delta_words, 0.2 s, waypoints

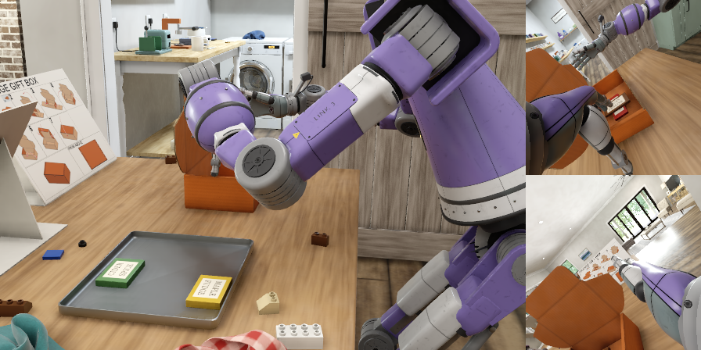R -49 296 1575, -54 20 -82, -84 -6 54, 29, tips 56 104 74, 27 143 96, 4 153 102, -18 145 97. L -88 348 1259, 0 100 3, -15 3 -99, 96, tips 15 13 123, 21 -106 124, 4 -107 125, -13 -107 121. Base. Camera 1248, 0 29 96, 100 -1 0

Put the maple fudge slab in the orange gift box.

R right 0 close 1t500500500i500500500m500500500r500500500 L left 5 down 2 near 53 tipaway 0t500500500i500501500m500501500r500501500
